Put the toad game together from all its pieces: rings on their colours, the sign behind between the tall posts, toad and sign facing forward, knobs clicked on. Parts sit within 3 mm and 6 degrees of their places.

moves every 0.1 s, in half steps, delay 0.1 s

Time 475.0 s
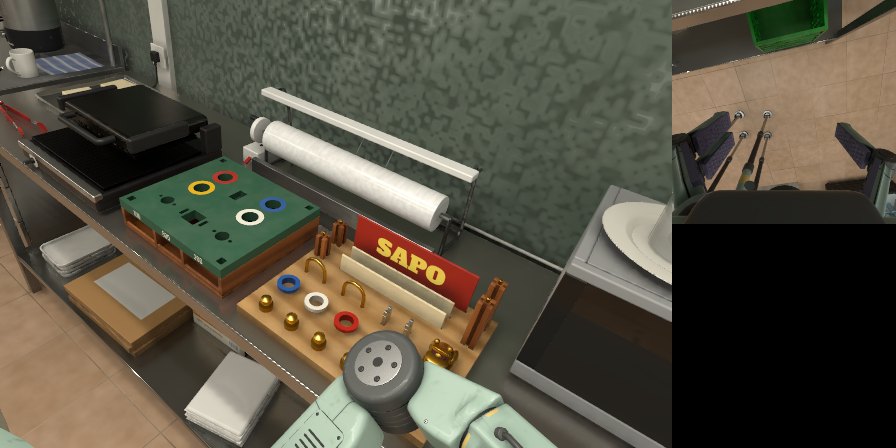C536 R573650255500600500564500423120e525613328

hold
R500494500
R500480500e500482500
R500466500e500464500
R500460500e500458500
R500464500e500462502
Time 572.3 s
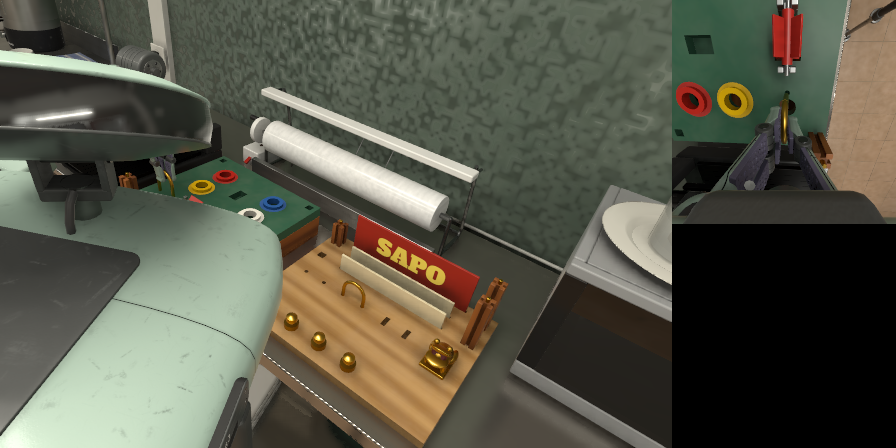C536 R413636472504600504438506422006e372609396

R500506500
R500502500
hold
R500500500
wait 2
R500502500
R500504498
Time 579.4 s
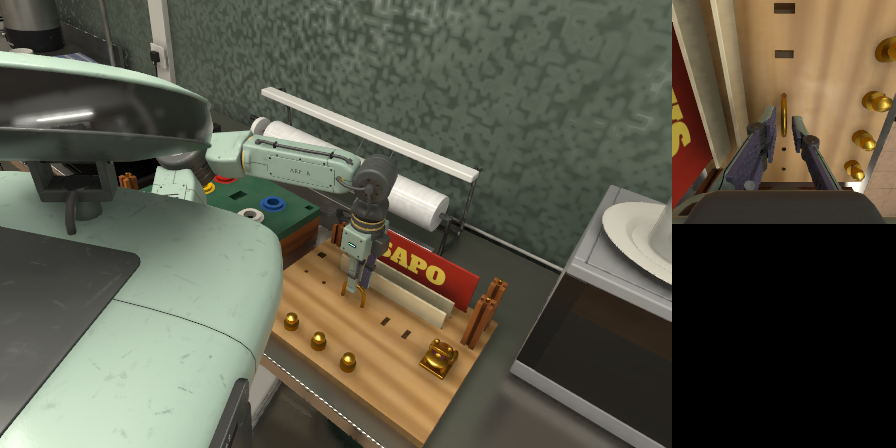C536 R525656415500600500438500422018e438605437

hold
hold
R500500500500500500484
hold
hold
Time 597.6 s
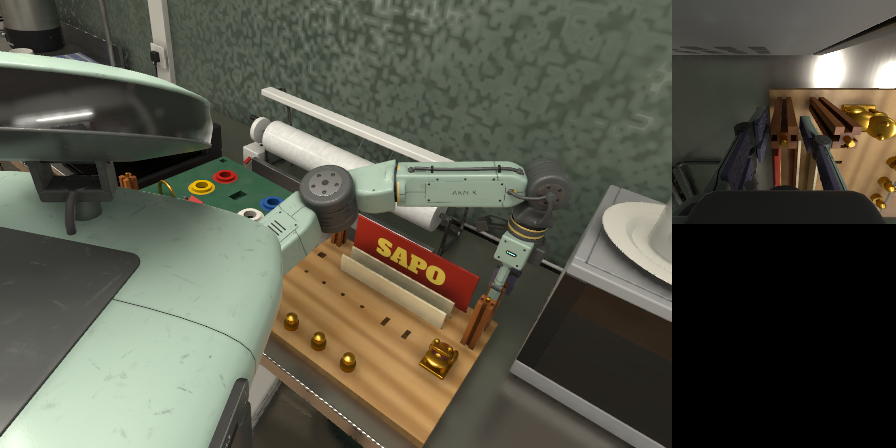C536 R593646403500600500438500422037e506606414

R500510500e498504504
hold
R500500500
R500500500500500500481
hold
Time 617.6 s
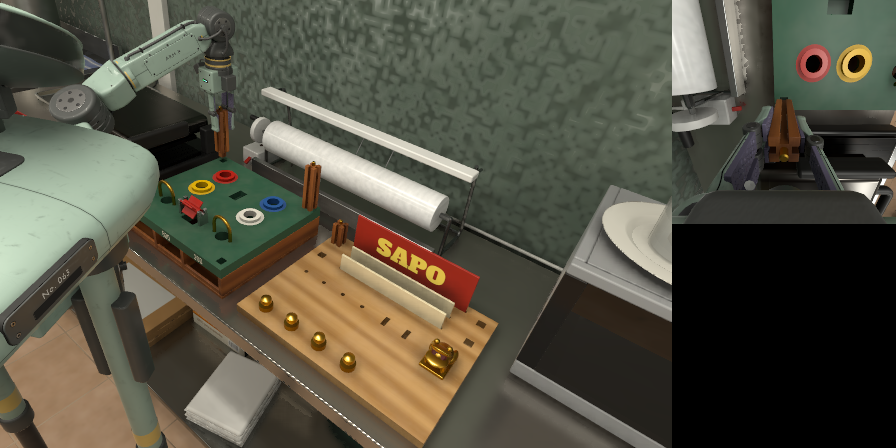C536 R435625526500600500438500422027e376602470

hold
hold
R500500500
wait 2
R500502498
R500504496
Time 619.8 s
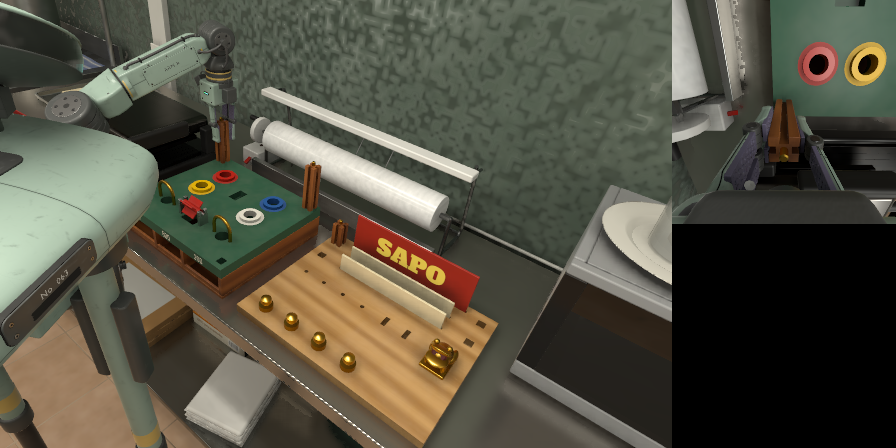C536 R436632525500600501438501422027e373605470

R500510502
R500504502
R500500500
R500496500
hold
hold
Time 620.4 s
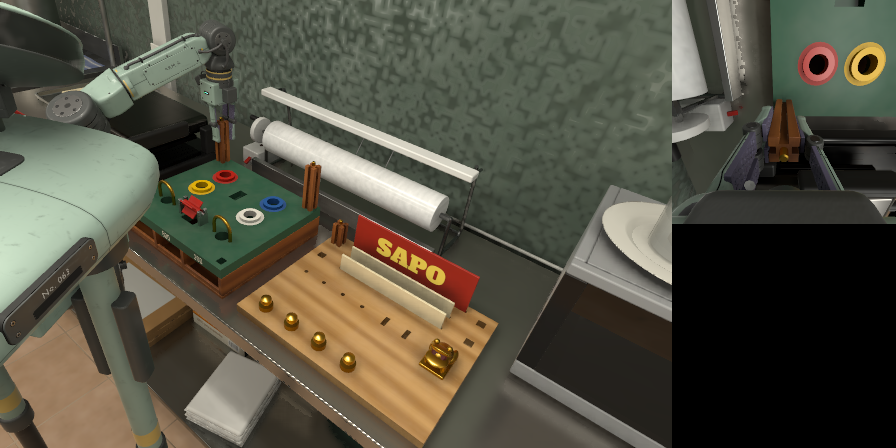C536 R436632525500600500438500422027e373605470

R500500500
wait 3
R500500500500500500510
R500500500500500500506
hold
hold
R500494500500500500507
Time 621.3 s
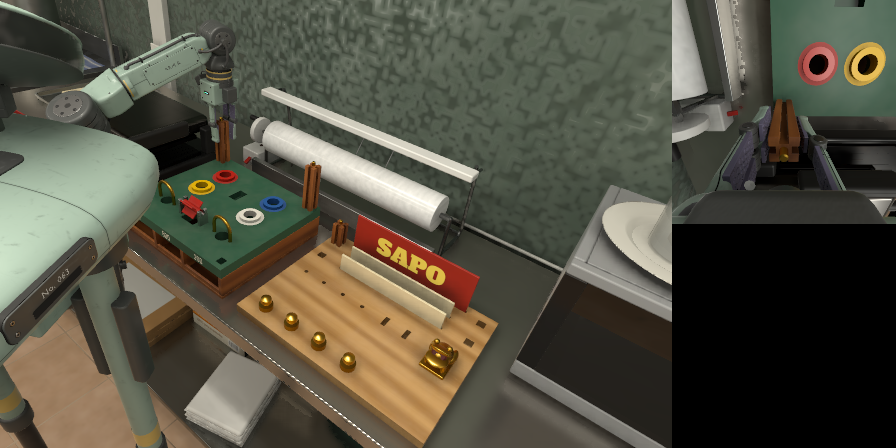C536 R436631525500600500438500422033e373606470

R500480498
R502460496
R505436491
R512420479e526448481
R525424460500502500500e521434470
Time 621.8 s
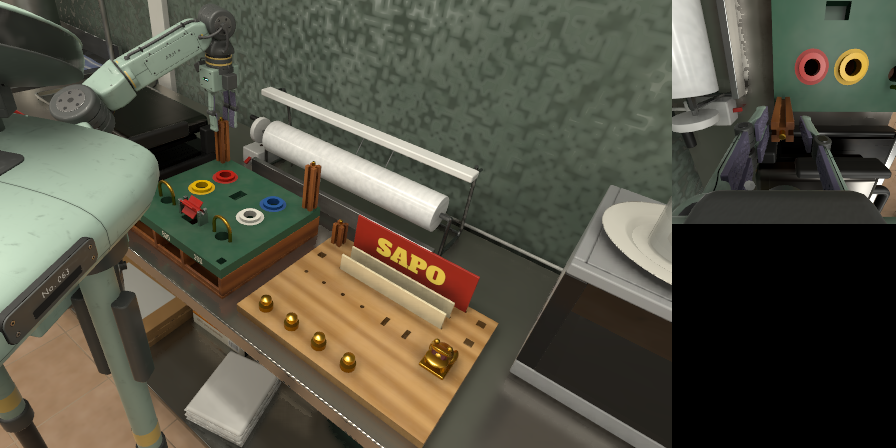C536 R437618523500600500438500422040e378598469

R537440440500506500529e513444471
R549470423500514500500e502470480
R558496414500520500500e497488490
R560510412500524500500e500498498
R563516408498528500500e506500503
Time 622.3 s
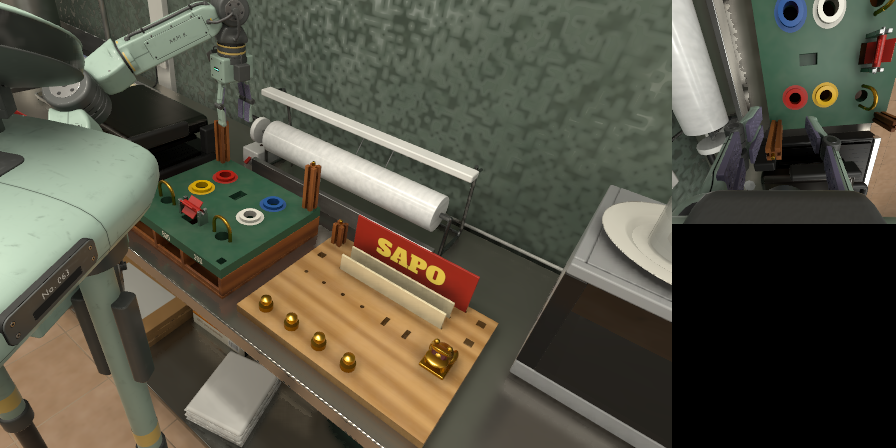C536 R451611502500600501427500432064e379590464

R563520408498528500500e513502506
R562520412498528500500e521502508
R566520411498530498500e529502509
R566518413498528498500e537500510
R566518413500528500500e545502511
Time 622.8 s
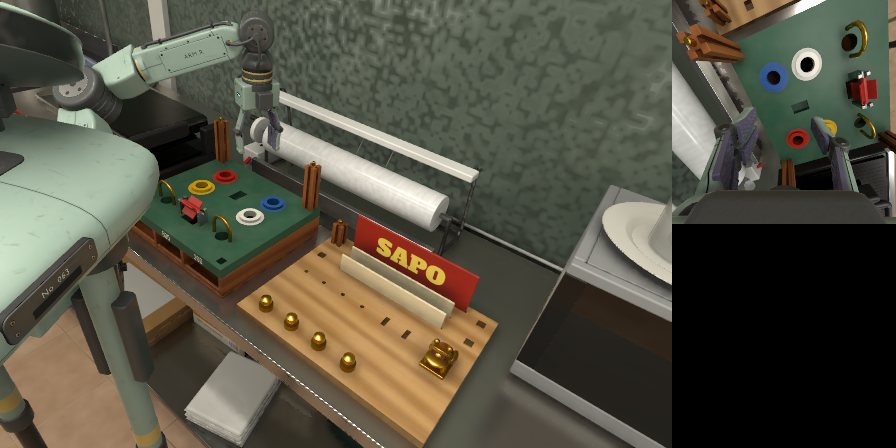C536 R468616478500600500411500454069e386590466

R568518413500530500500e562520523
R570520415498530500500e570526524
R570520417498528500500e571512512
R570518415498528500500e572502502
R572518416498528498500e577498497
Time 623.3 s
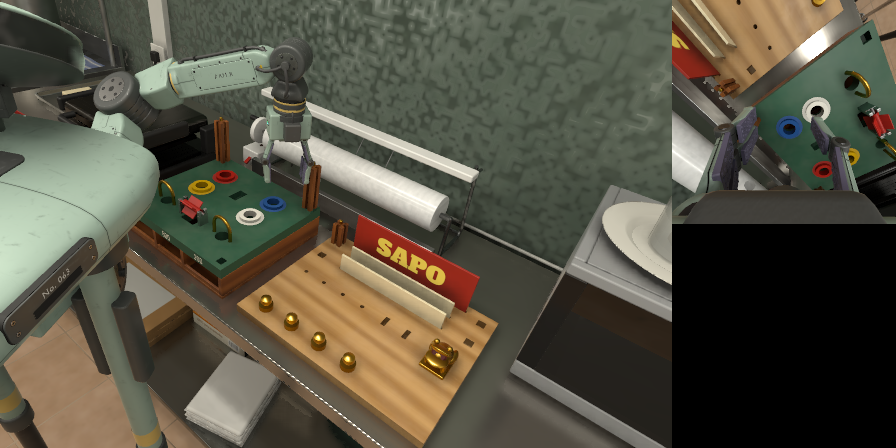C536 R490622452499600500402500482069e405592469

R572518417500528498500e580498491
R573518420500530498500e586502488
R573518420500528498500e598524491
R575518420498528500500e604530488
R577520422498528500500e597520475
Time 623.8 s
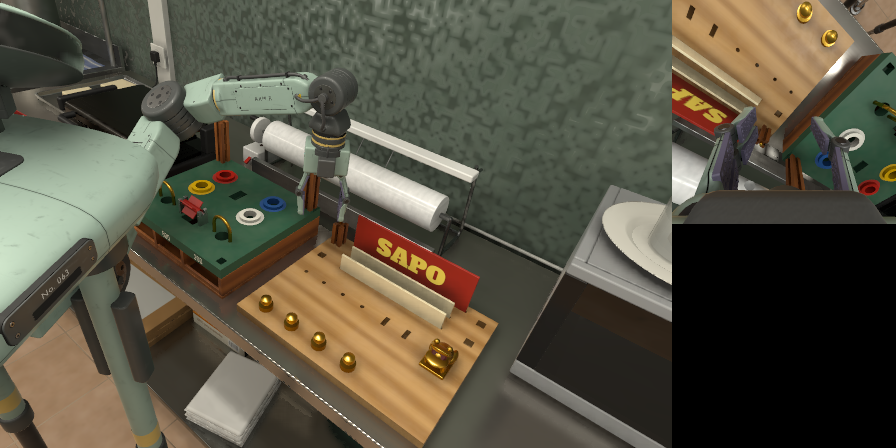C536 R508626432499600500400499507069e430596466

R575518424500528498500e589508464
R577518422500530498500e587510457
R579518422500530498500e588510450
R579520426500528498500e583512445
R581518427498528498500e581514439
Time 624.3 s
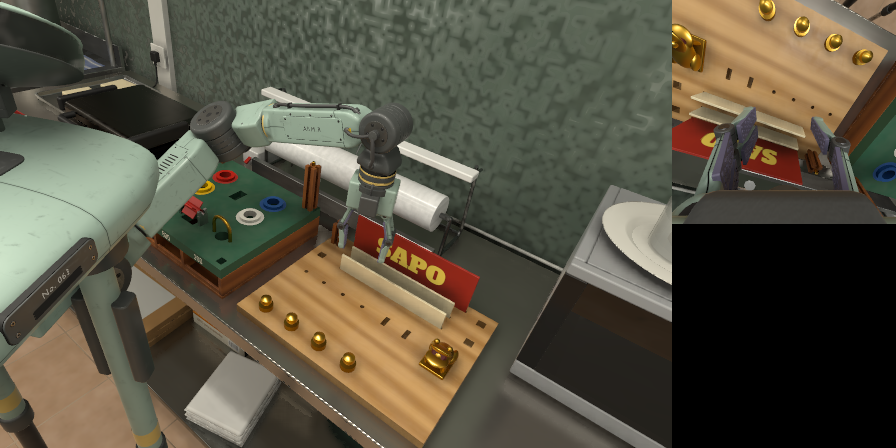C536 R529632411499600500406499534069e455598453

R580518429498528498500e576514432
R582520429500528498500e575516424
R584520431500528498500e572518416
R584518431500524498500e565520409
R582522437500518496500e559520404
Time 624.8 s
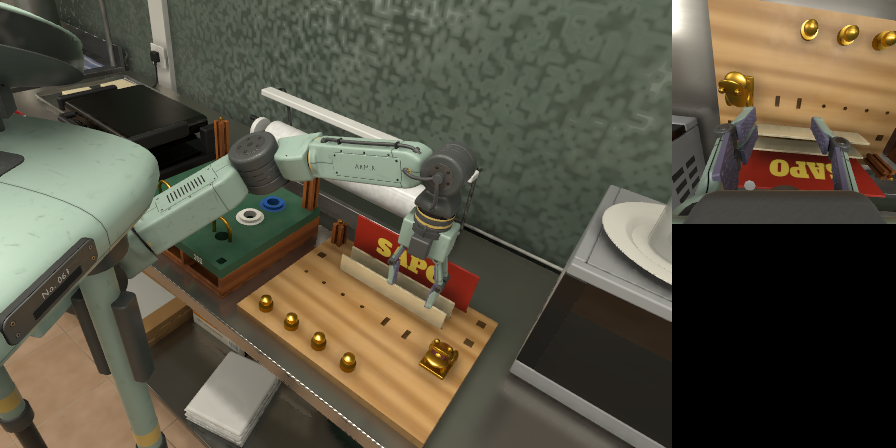C536 R554637389499600500419499558069e476603430

R575526442500514496500e549520407
R559530454
R544532469500502498500
R523528489
R508518499
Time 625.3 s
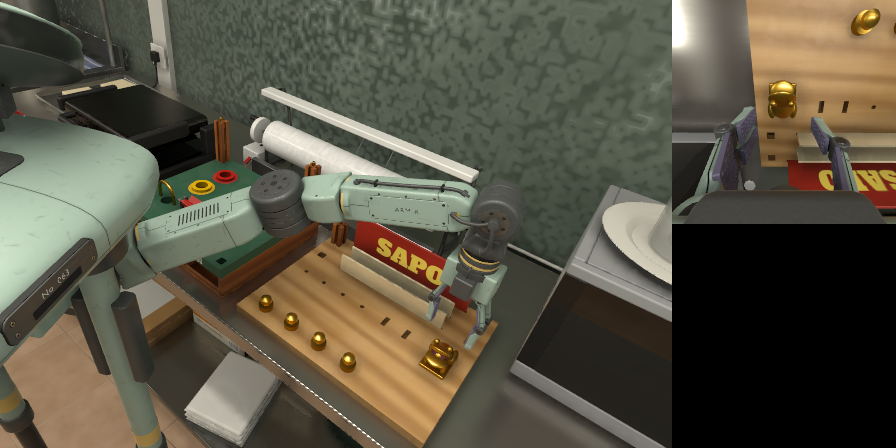C536 R566645380499600500422499562069e486609411

R502508504
hold
hold
R500510502
R500524502
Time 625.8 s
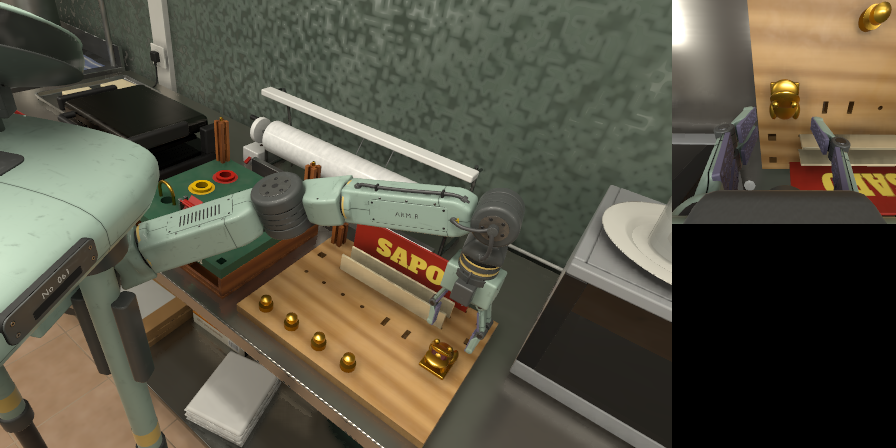C536 R566646380500600500422500562069e485610413

R500544502
R500556502e499520524
R500556502
R500548500500500500496
R500534500
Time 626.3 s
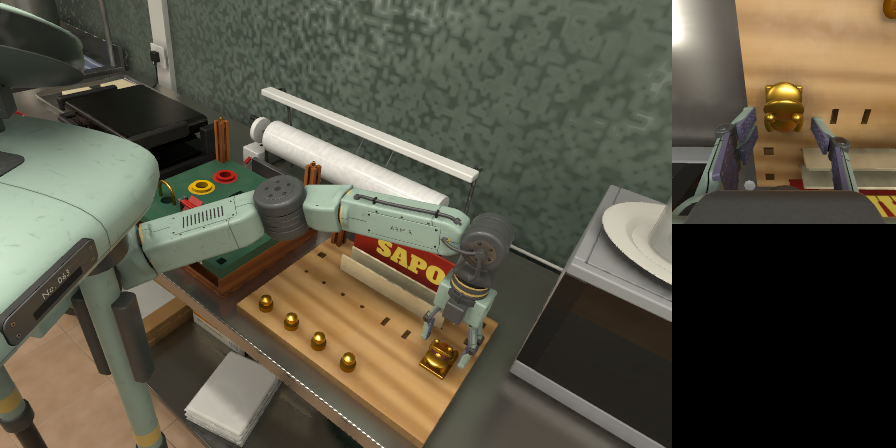C536 R566661380500600500422500562065e486616418

R500520500
R500508500
hold
hold
R500498500500500500480
hold
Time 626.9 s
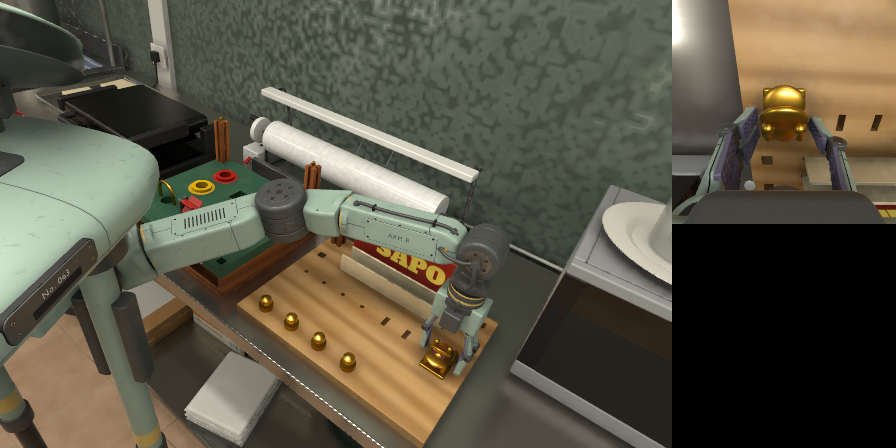C536 R566663380500600500422500562065e486617419

hold
hold
hold
hold
hold
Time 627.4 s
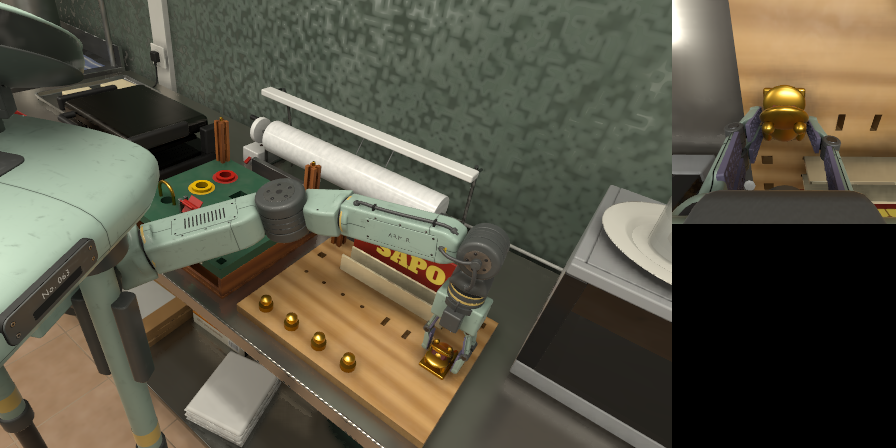C536 R566662380500600500422500562055e486617419

hold
hold
R500492500
R500480500
R498458500
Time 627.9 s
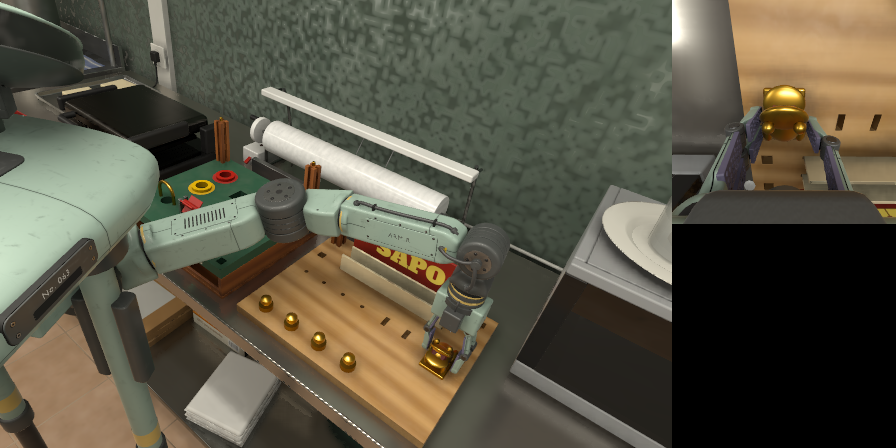C536 R566661380500600500422500562054e486616419

R494440503
R480422518e483458508
R464414534e472452531
R446426552e459458562
R433446563e451468581
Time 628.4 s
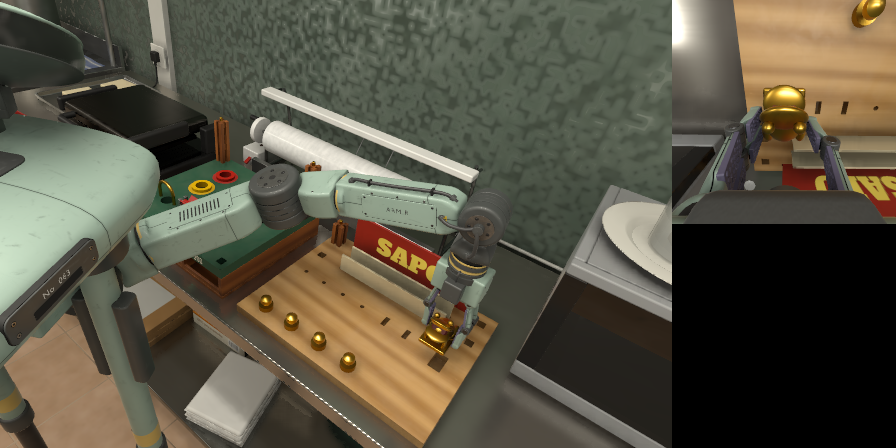C536 R558642387501600501422500562054e480606425

R428464570e444478588
R423474572e438484588
R421482574e432490585
R419488575e429494581
R421492576e425498574
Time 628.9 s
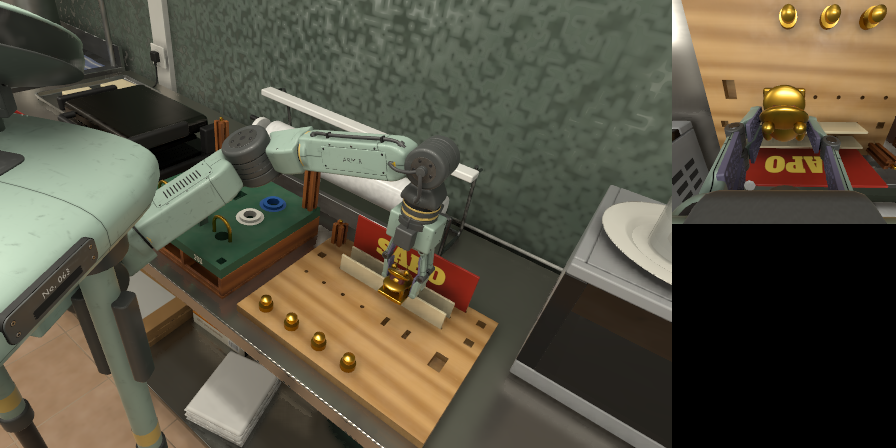C536 R539636405501600501422501562054e462602449

R421494574e424500568
R421494576e420504564
R419494577e417506559
R419494575e418508551
R419492575e410510548
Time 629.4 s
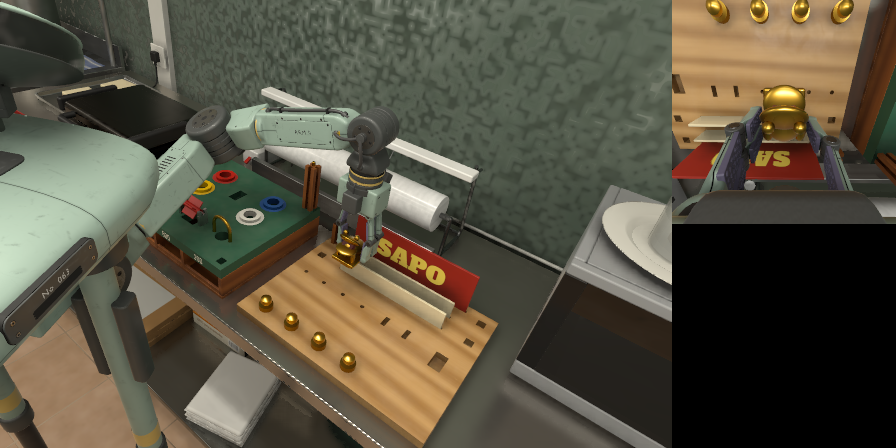C536 R518635425501600501422500562054e439603466

R419492575e411512542
R421494574e414514535
R419494577e408512530
R421494576e399494517
R421492574e400492509
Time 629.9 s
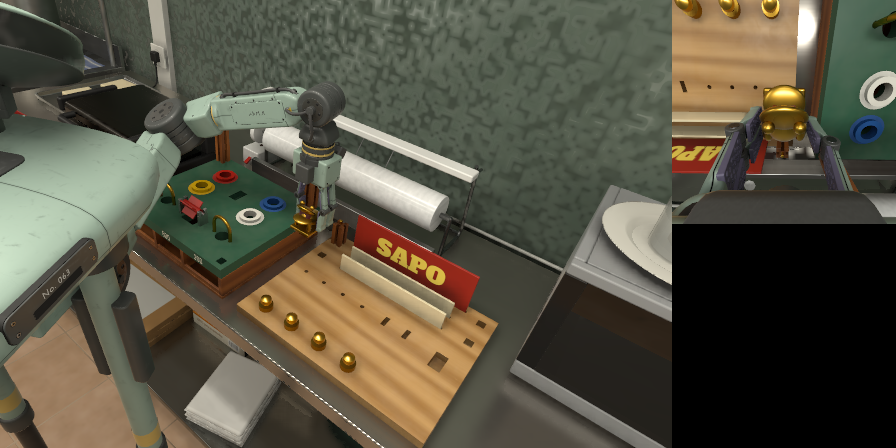C536 R493633448501600500422500562054e413605475

R419492575e405500505
R421494578e402492497
R421496576e406494491
R419496573e412506492
R419498575e413498482
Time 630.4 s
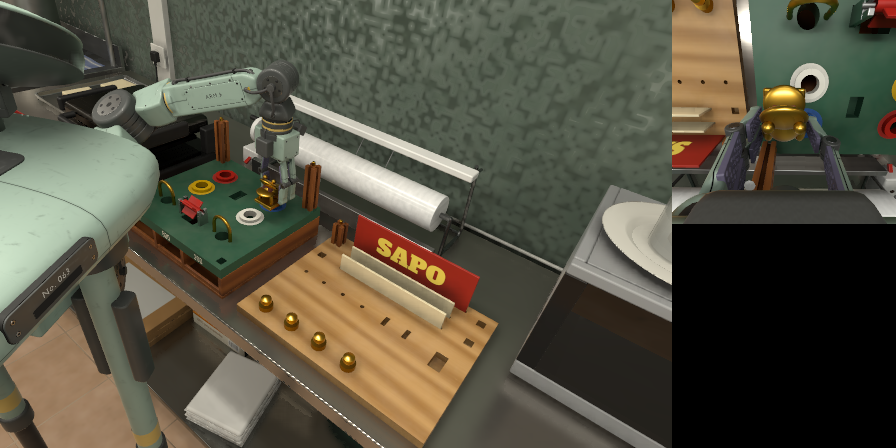C536 R474632466500600500422500562054e387605474

R423506572e422500481
R430512565e435514487
R450522549e449508486
R466530532e460496483
R484528514e477496489
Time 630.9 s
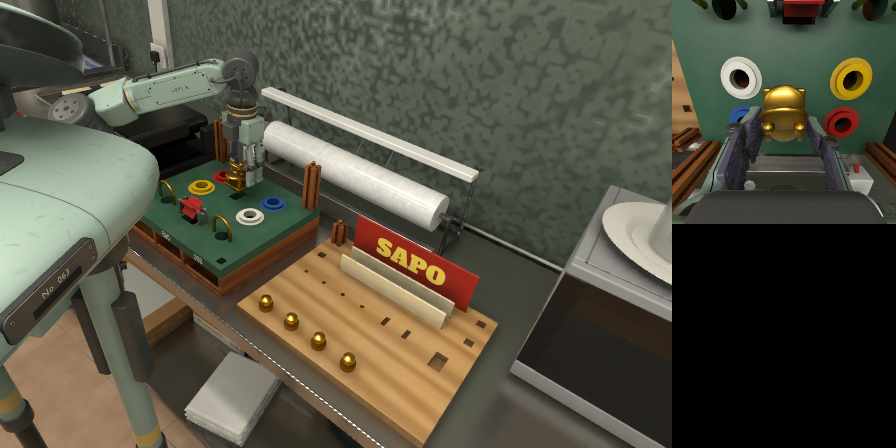C536 R455638484500600500422500562054e370606470

R496520504e490502497
R500510500e498502500
R500502500
hold
hold
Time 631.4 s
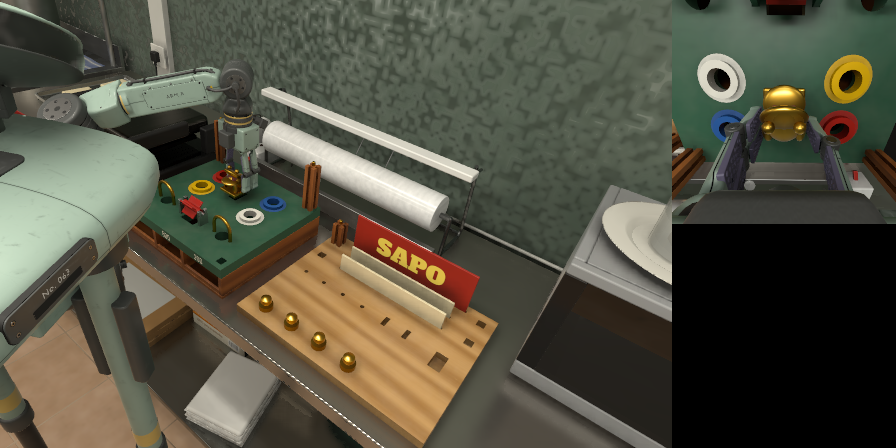C536 R454641484500600500422500562054e369607469

R500498500
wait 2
R500498500
R500502502
R500504502
R500506502
R500508500
R500510500
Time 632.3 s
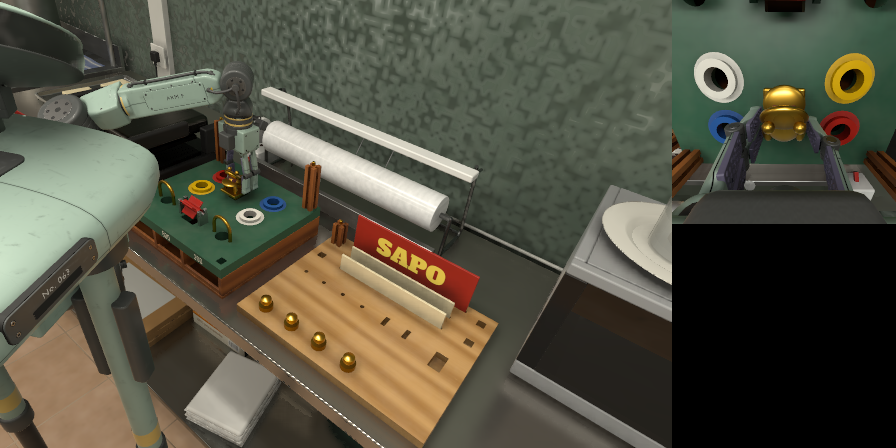C536 R454643485500600500422500562054e369608470

R500508500
R500508498
R500508498
R500508500
R500508500
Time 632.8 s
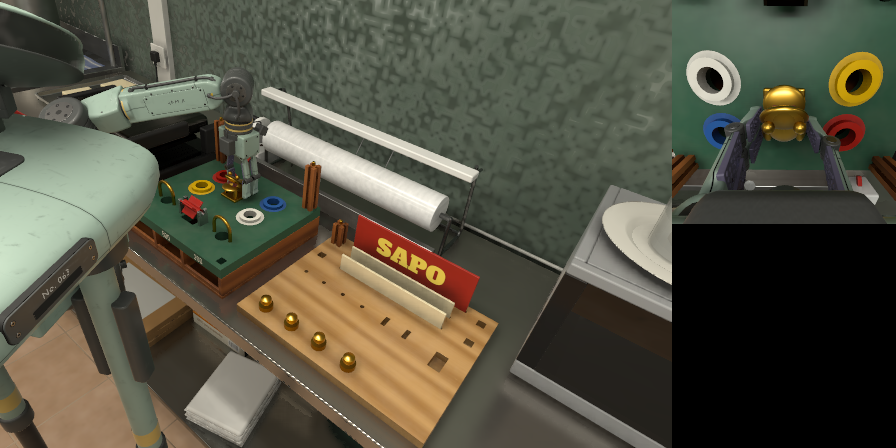C536 R454646485500600500422500562054e368610470

R500508500
hold
hold
R500504500
R500502500500500500510
R500502500500500500506e498496498
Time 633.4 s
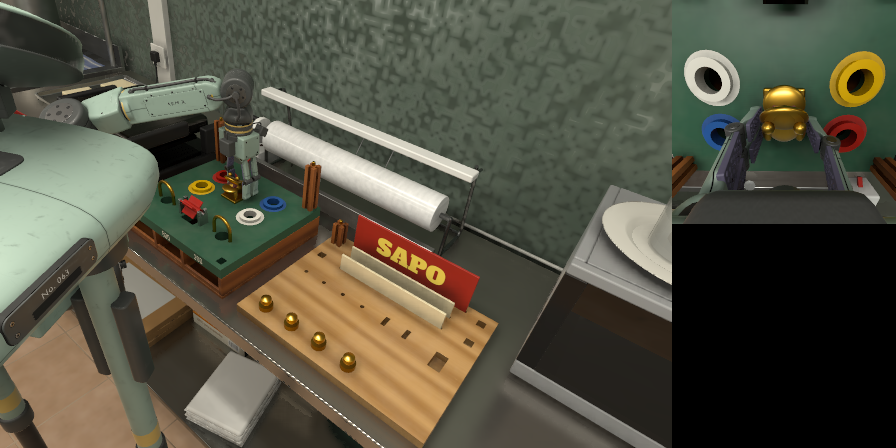C536 R454646485500600500422500562057e368610470

Re498494498
hold
R500496500498500500507
R500486500
R500472500500500500500
